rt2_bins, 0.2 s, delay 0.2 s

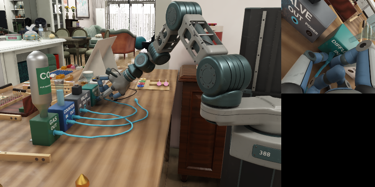R -74 -675 37, 15 -76 -63, -98 -19 0, 8, tips 0 -13 158, 21 0 125, 0 14 160, 24 0 98. Base. Camera 850 -118 380, -89 -35 -29, -37 93 0

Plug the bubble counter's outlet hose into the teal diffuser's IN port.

0 126 128 128 128 128 128 255 128 128 129 128 128 128 128 129 128 128 128 128 128 128 128
